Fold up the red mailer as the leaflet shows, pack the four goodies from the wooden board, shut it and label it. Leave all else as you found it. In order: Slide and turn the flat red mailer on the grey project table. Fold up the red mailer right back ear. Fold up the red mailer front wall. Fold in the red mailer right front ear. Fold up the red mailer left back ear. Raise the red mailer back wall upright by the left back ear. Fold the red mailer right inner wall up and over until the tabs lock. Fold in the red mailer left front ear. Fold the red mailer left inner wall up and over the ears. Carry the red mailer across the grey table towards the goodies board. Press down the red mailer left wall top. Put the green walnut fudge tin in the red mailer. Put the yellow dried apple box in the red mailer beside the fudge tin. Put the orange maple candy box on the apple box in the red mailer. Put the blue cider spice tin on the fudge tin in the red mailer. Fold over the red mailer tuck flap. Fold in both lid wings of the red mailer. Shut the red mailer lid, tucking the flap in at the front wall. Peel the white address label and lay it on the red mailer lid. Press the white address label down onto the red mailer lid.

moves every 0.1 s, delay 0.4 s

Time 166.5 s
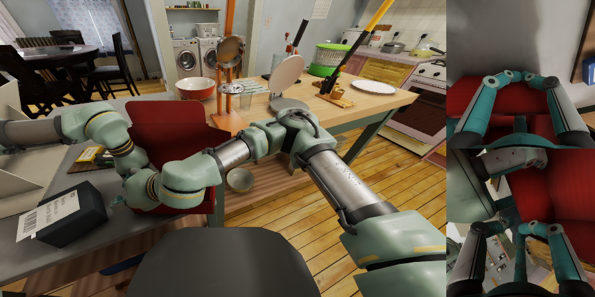C542 R434590302421555525519562424015t500479646i504503637m482511647e542553321 L434606324505600505450498586005t500508646i507497645m486490647e371540285 E500542

hold
Lt500494497m508507496
hold
hold
Ri545543511
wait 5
Ri546543511
hold
hold
L500500500
Lt500488493i488506492m516512490
Lt500479486i477512482m527518480
Lt500474481i471516474m534522472
Ri546542511 Lt500479486i477512482m528518480
R500515499 Lt500482489i480511485m524516483
R499511499
R499506499e496497499
R498501498i546542511
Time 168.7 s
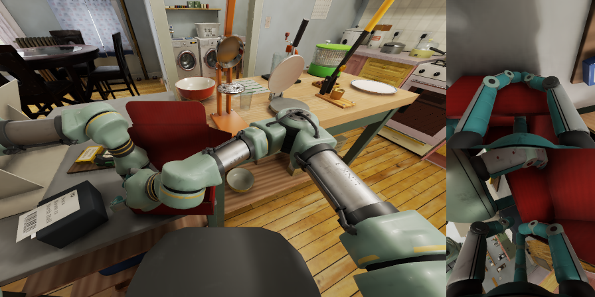C542 R434590302421555525519562424015t500479646i504503637m482511647e542553321 L434606324505600505450498586003t500506645i506498644m487491647e371540285 E500542

R498498498499501498500 Lt500479486i477512481m527518479
R498497498i542538508 Lt500477484i474514478m530520476
R498496498 Lt500475482i472515474m533521472
R498495498499501499500i537532504
R499495498i534530503
Ri530527502 Li472515475
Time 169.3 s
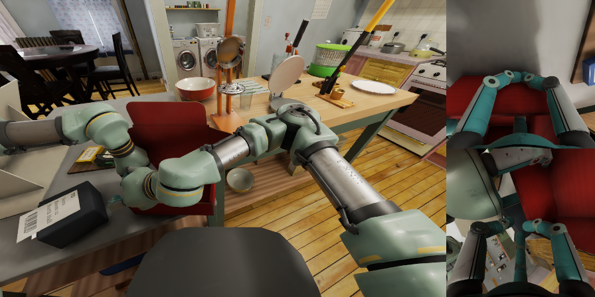C542 R434587302421556525519562424023t500479646i512510643m482511647e541548320 L434606324505600505450498586003t500506645i506498644m487491647e371540285 E500542

R502502498i526523501
Ri522520501
Ri519518502
Ri517516502 Lt500478484i474514478m530520476
R501504499i515514503 Lt500482488i479512483m525516482
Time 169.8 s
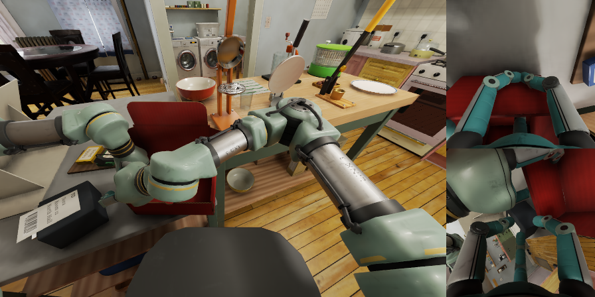C542 R433583301422557526519561423034t500479646i525521648m482511647e540545320 L434606324505600505450498586002t500506645i506498644m487491647e371540284 E500542

R502498499i513512503 Lt500493496i492504495m509506495
R504491498499501499500i512510503 Lt500501500i501500500m499500500
R507487498497503498500i509508502 L501498499t500502500i502499500m499499500
R512486499495506496500i504504501 Lt500503500i503499500m498499500
R516489502493510494500i493490498 L502495496499501502500t500504500i503498500m498499500
R520495503490513491500i486484496e502478496 L502491493497501503500t500509500i506496501m495499499
